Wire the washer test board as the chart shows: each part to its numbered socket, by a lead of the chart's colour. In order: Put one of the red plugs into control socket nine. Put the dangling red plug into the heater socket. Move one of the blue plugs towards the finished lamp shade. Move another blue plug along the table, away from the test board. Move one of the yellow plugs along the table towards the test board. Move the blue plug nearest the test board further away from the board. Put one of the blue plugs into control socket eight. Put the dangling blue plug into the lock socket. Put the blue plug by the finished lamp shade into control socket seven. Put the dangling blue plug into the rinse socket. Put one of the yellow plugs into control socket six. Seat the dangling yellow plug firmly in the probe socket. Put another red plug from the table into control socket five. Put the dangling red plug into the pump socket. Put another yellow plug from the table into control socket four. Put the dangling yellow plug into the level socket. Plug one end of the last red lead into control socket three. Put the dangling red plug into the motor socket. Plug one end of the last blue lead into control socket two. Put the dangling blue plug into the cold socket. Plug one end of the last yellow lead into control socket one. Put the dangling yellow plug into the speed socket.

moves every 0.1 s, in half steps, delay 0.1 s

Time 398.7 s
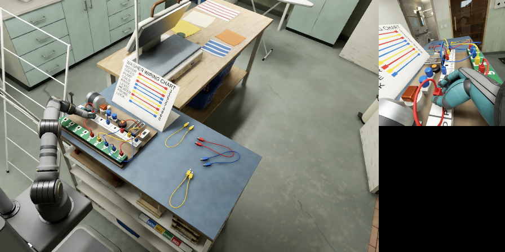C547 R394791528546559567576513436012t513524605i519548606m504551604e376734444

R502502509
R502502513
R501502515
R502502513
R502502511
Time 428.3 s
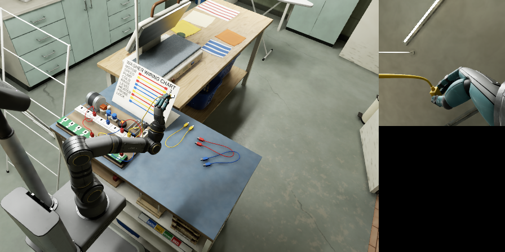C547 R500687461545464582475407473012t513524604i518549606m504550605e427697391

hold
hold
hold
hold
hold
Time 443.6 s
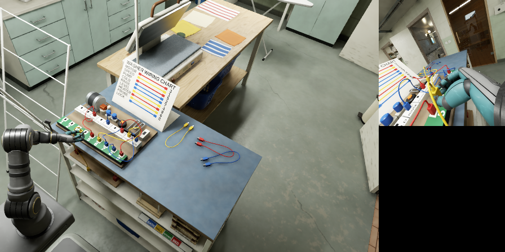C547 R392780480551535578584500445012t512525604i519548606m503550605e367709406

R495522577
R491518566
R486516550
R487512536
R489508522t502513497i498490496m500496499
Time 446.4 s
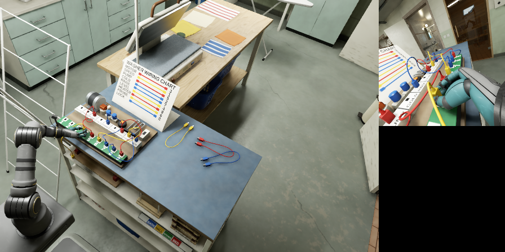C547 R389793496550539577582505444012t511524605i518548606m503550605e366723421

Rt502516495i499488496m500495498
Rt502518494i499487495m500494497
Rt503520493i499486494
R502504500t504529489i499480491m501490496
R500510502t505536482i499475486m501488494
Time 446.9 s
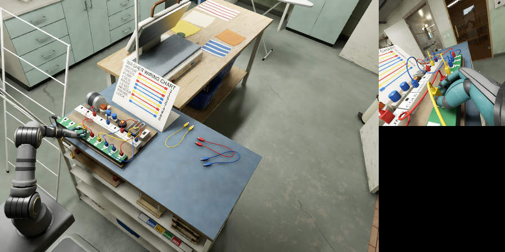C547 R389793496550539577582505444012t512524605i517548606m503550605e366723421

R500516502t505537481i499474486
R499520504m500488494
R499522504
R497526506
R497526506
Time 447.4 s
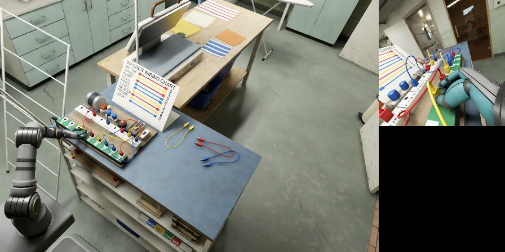C547 R389795496551539577582505443011t512525604i518548606m502550605e365725422

R495522507
hold
R499518506
R501516504
R502512502
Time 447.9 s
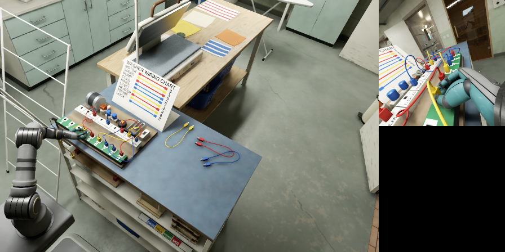C547 R389796496551538577582505443011t512525604i518548606m503550605e365726423

R502506502
R502502500
R502498500
hold
hold
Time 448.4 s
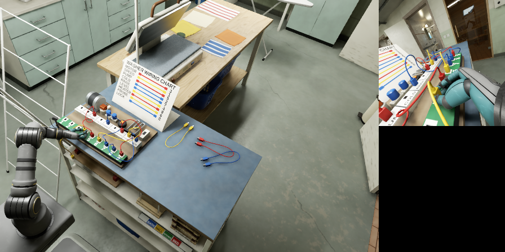C547 R389795496551539577582505444011t512525604i517548606m502549605e365725422

hold
Rt504528489i499480491m502490496
Rt501510498i500493498m501497499
Rt500499500i500501500m499500500
Rt500499500m499501500
Rt500499499i499502499m499502499
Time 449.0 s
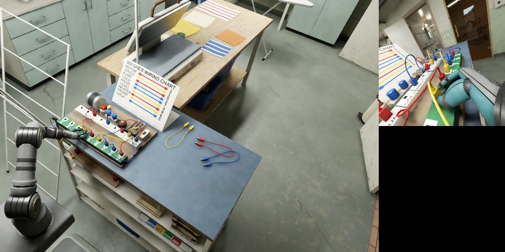C547 R389795496550539577582505444014t512523605i518550606m502551605e366724422

Rt500498499m500503499
Rt500496500i500507500m500506500
R502500498t501493500i500513499m500512500
Rt501496500i501509500m501513501
Rm501511501
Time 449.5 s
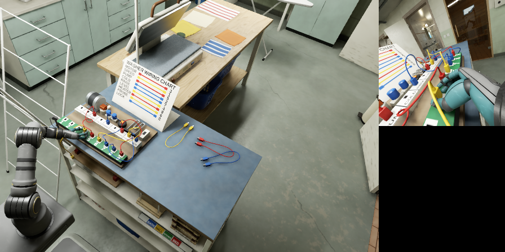C547 R389795496550539577582505444028t512518604i517559605m502558604e366724422

Rm501507501
Rt500501500i500499500m501504501
R502498498
R498492491m501500500
R491484482m500498500
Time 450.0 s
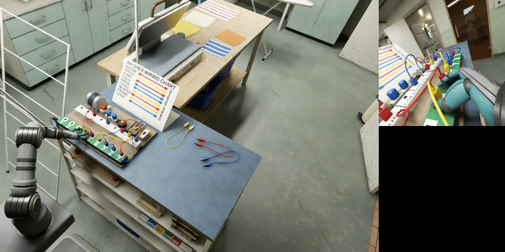C547 R389795496550540577582505444033t512518604i518561606m504567606e366724422

R485470473m499494500
R478458465
R474444456
R468438447m500498500
R459446431
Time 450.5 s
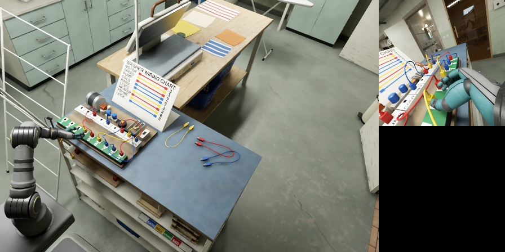C547 R385788490550539577583505444030t512518604i518561606m503561605e365719418

R449466419498502502500
R447500416495502503500
R450534425491504506500
R460580445488508510500
R468616465484510511500
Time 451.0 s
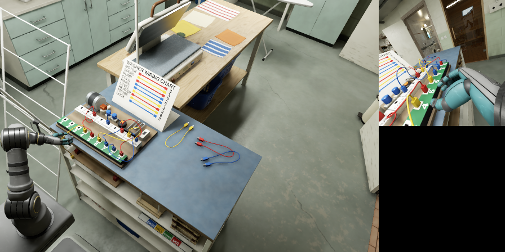C547 R374786475550543576582505443030t512518604i518561606m504561605e363711409

R477642481482510511500
R482654488482508511500
R482660488484504509500
R482662486486500508500
R480662480487496504500
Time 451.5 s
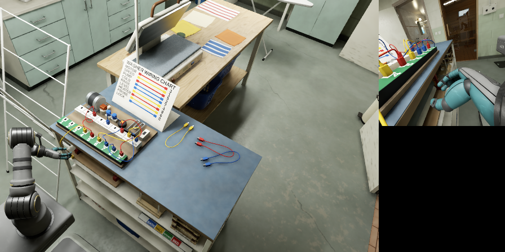C547 R369815471551554567578504438030t512518604i518561606m504561605e358726422

R480660478489492502500
R479652473489488502500
R481642474491484502500
R485618475493484503500
R488592479495486503500
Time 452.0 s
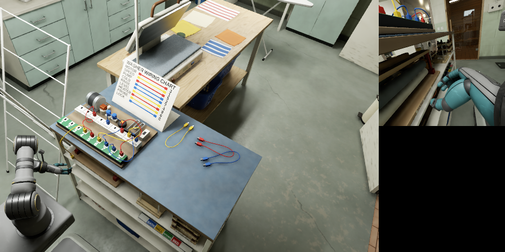C547 R365846466546559566582500443030t512518604i518561606m504561605e352749431

R491562484495490503500
R494540489
hold
R500510498
hold
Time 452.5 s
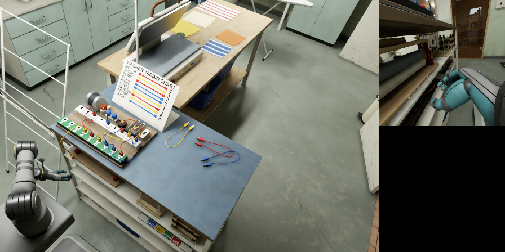C547 R363858464542561567585500447030t512518604i518561606m504561605e348759431

hold
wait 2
R511466494511506496500t500495500i500504500m500505500
R521434488520514490500
R532396480533522486500
R536374472542528484500
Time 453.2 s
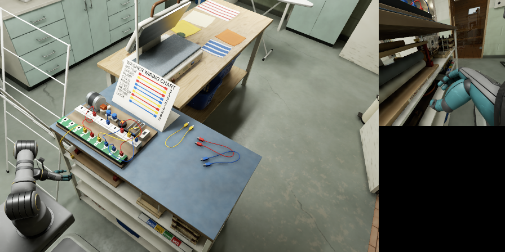C547 R364854463544558568584501445036t512515604i518563606m504564606e348757431

R537358467550534485500i500501500
R534350462555540488500
R529350457558544495500
R522354451561546502500
R514368448560544508500
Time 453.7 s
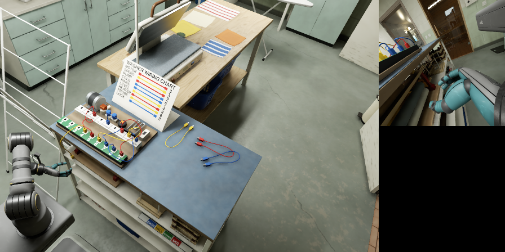C547 R371826457564530570570515430039t512513604i518565606m504565606e350739427

R508382449557542509500
R505406456549536510500
R503430466539528510500
R501454476527520507500
R501472484517512505500
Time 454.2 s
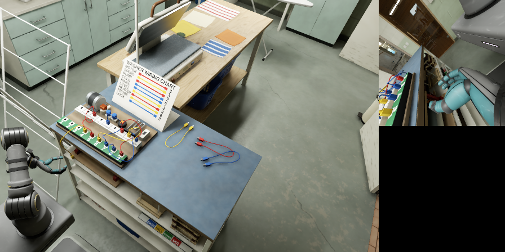C547 R373803447580510558548546425039t512513604i518565606m504565606e355721417

R502484492510508502500
hold
R502496498
hold
hold
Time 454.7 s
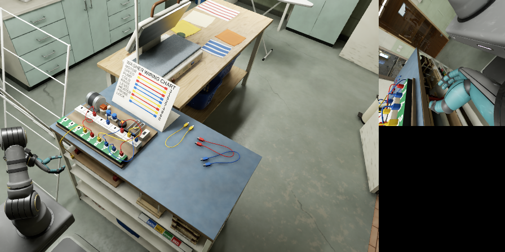C547 R373799445584508554543553427039t512513604i518565606m504565606e355718415

B502503500
B509512500
B519525500
B528537501
B534544501
B536547501
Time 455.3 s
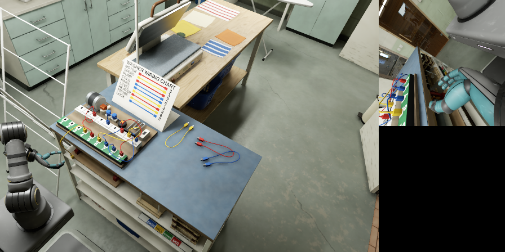C547 R370799454584508554543553427039t512513604i518565606m504565606e352718425

B534544501
B528537501
B520526500
B510513500
hold
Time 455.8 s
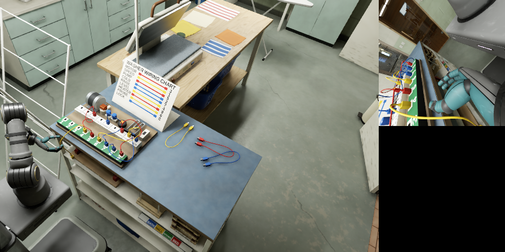C547 R360799479583508555543553427039t512513604i518565606m504565606e343718448

hold
hold
hold
hold
hold
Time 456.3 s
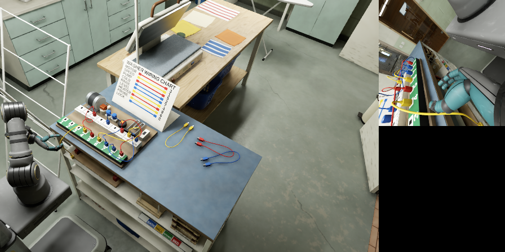C547 R360799479583508555543553427039t512513604i518565606m504565606e342718449

R489532504509512504500
R473568511521524506500
R457610520533538510500
R450636527541544510500
R449652533549544512500
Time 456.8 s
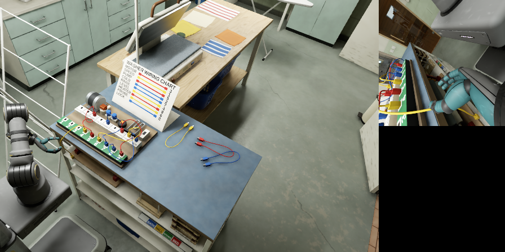C547 R355810481590505543531562428039t512513604i518565606m504565606e339725455

R450660537553540512500
R453664542556536515500
R455662544558530517500
R457658543557526519500
R459648541555520519500
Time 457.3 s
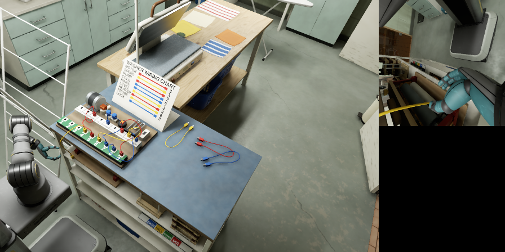C547 R345842488598501518508587451039t512513604i518565606m504565606e331754463

R467624534547514519500
R473598525538510516500
R482566517526506513500
R487542512518504510500
R495522507
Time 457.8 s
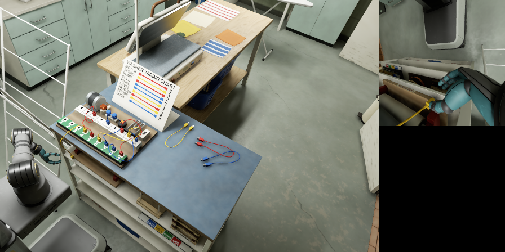C547 R339864493599507509495597477039t512513604i518565606m504565606e327775461

hold
hold
hold
hold
R506498499488488498500
R511496496474476495500
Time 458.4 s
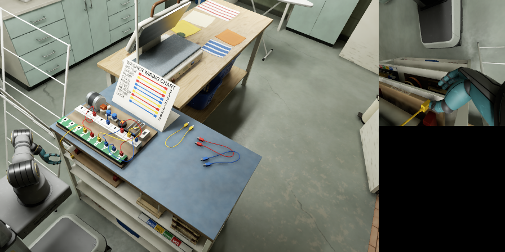C547 R339866494599509509493598480039t512513604i518565606m504565606e327776460

R517494495459464492500
R522492494451456490500
R524492492445450489500
R524490492443448489500
R524490492441446488500
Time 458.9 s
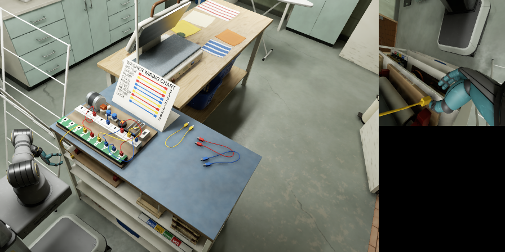C547 R342865494594509533508587452039t512513604i518565606m504565606e327776461

R526488493439446488500
R526490493439446488500
R528488493439446488500
R527488495441448488500
R527488495441446488500
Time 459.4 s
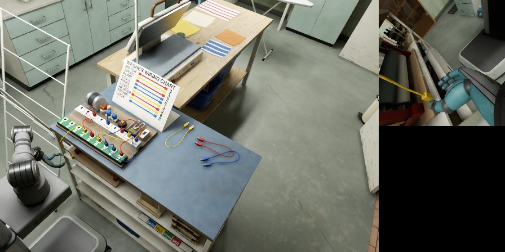C547 R346863493577523560537560429039t512513604i518565606m504565606e328771462

R527488497441448488500
R527488497441448488500
R528490501445450489500
R529494506451454490500
R530502514463466493500
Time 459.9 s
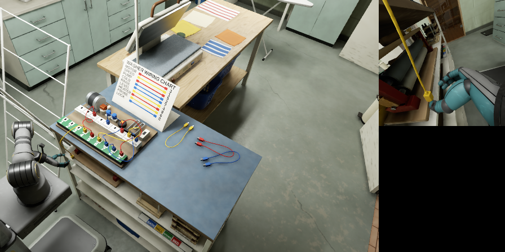C547 R351862493555545570567527431039t512513604i518565606m504565606e330764464

R528512522474478495500
R525518527486488497500
R523520529
R518518524498498500500
R515514517
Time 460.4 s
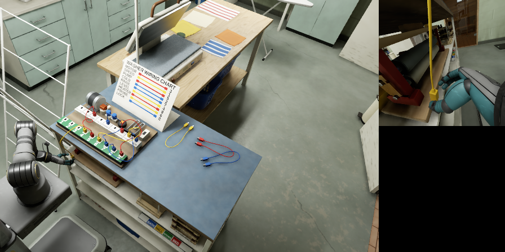C547 R356865498547554570577514437039t512513604i518565606m504565606e333764465

R510508512
hold
hold
R502500500
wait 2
Rt500505500i500494500m500495500
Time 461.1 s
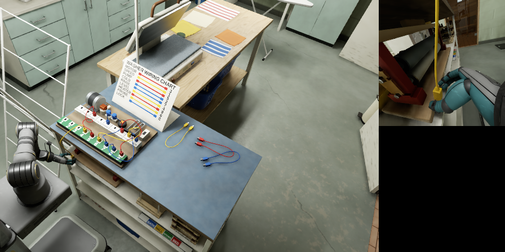C547 R357866500547554570577514437039t512513604i518565606m504565606e334767465

hold
Rt500505500i500494500m500494500
Rt500504500i500494500m500494500
Rt500504500i500494500m500494500
Rt500504500i500494500m500494500
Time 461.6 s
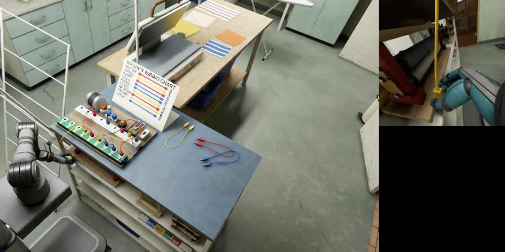C547 R357866500547554570577514437025t512519604i518557606m504558606e334767465

Rt500504500i500494500m500494500
Rt500504500i500494500m500494500
Rt500504500i500493500m500494500
Rt500504500i500493499m500494499
Rt500501500i500497499m500498499
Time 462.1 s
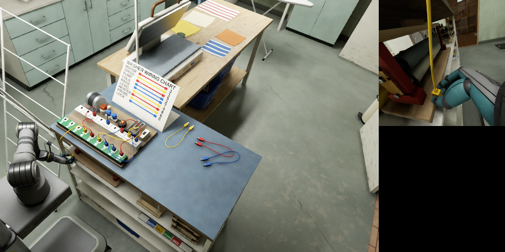C547 R357866500547554570577514437012t513524605i518548606m504549606e334767465

Rt501508498i500495498m500498499
Rt502515495i499492496m500497498
Rt502520493i499489495m500495497
Rt502518494i499488495
Ri499487495m500493497
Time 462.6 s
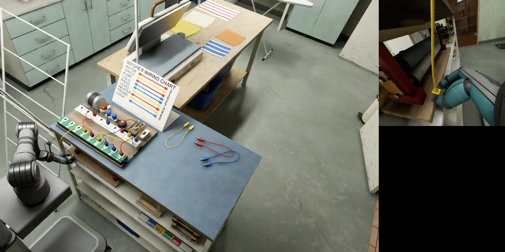C547 R357866500547554570577514437009t513526604i518547605m503548605e334767465

hold
hold
hold
Rt501509498i499494498m501497499
Rt500501500i501500500m501500500
Rt500499500i500501500m500501500
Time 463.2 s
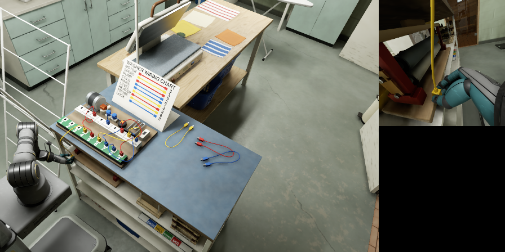C547 R357866500547554570577514437009t513525604i518547606m503548605e334767465

Rt500499500i500502500m499502500
Rt500498500i500502500m499502500
Rt500498500i500503500m500503500
Rt500492500i500511500m500510500
Rt500492500i500512500m500511500
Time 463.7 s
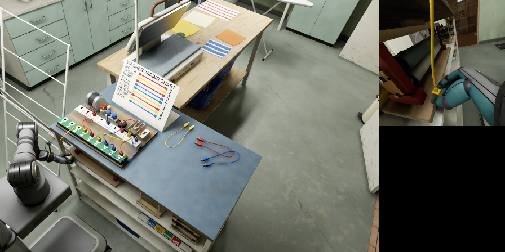C547 R357866500547554570577514437015t513522605i518550606m503551605e334767465

Rt500495500
Rt500499500m501504500
hold
hold
hold
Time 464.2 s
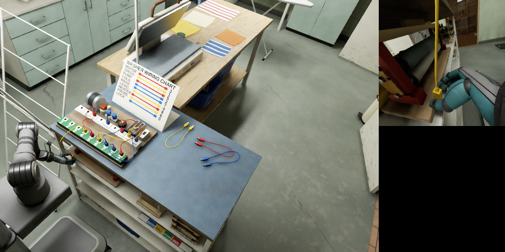C547 R357866500547554570577514437033t513516605i518562606m503562606e334767465

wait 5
R497494493
R491488484
R485480475498496502500
R481476470494490501500
R483478472485478503500e487460495
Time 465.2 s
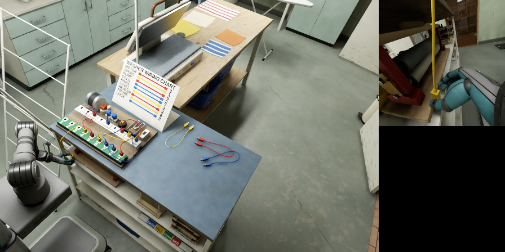C547 R356865498547554570577514438033t513516605i518562606m504562606e334765465

R491486482476466506500e489452494
R500494492470452508500e497450495
R504500499464442509500e507450497
R508500502462436509500
R510502500460434508500
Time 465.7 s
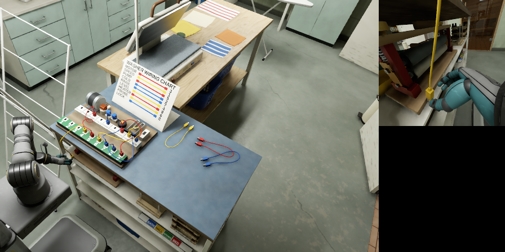C547 R353863495527566570590509457033t513516605i518562606m504562606e332756464

R513502498462432507500
R515500497464432507500
R520498494466430506500
R524496490470428506500
R531496486477426504500
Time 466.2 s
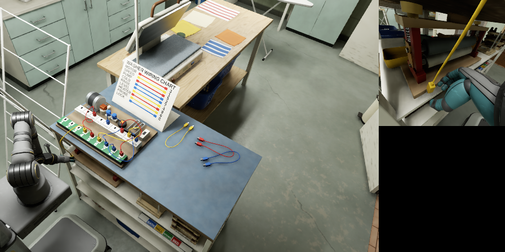C547 R354864494493583555600508500033t513516605i518562606m504562606e336746464

R538496483487426504500
R547494481503430505500
R553492478520436510500
R555486478538446516500
R553482478549458520500
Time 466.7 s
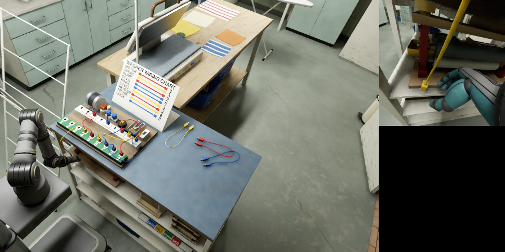C547 R361863491469587539588511547033t513516605i518562606m504562606e348744466

R545478480551470522500
R536480483547480521500
R525482489535486517500
R518488491524492511500
R511492496515496507500
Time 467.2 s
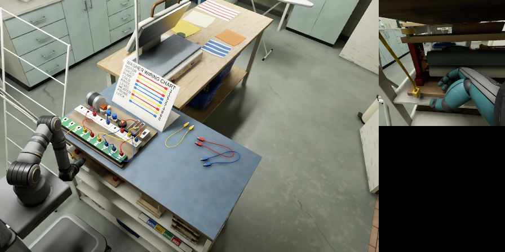C547 R369859487449567554574503567033t513516605i518562606m504562606e363756468

hold
hold
R502498500502500500500
hold
hold
hold
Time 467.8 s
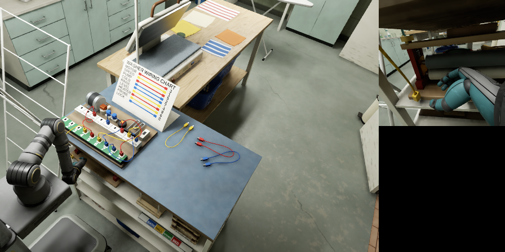C547 R371858487446562557573500569033t513516605i518562606m504562606e365759468

R485506513511496498500
R472514527519494496500
R457520541525492495500
R456524546524492494500
R457526544519494496500
R464526540
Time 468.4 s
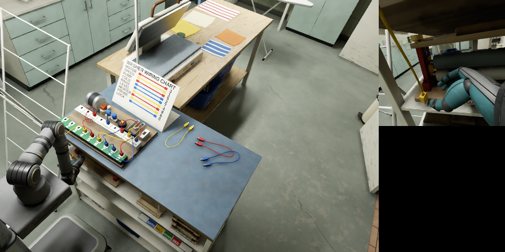C547 R365860492445557562570490571033t513516605i518562606m504562606e364765468

R471522531
R479518524
R484514519
R489512514
R494508509
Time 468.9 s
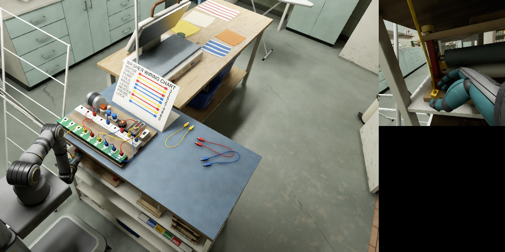C547 R359865499445554564569486571033t513516605i518562606m504562606e362770468

hold
hold
hold
R500500502
R498502502
hold
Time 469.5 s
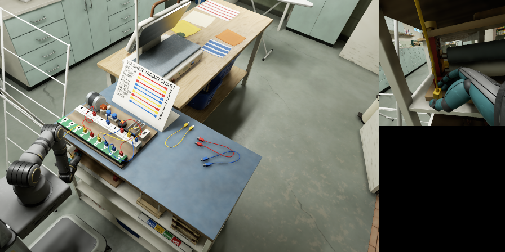C547 R358866500445554564569486571033t513516605i518562606m504562606e361771468

R500502502
hold
hold
hold
Rt500504500i500495500m500497500
Rt500507500i500493500m500494500
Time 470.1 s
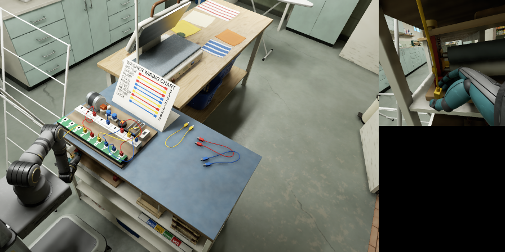C547 R358866501445554564569486571033t513516605i518562606m504562606e361771468

Ri500493500
Rt500505500i500492500m500494500
Rt500505500i500493500m500494500
Rt500504500i500492500m500494500
Rt500500499i500497499m500494500
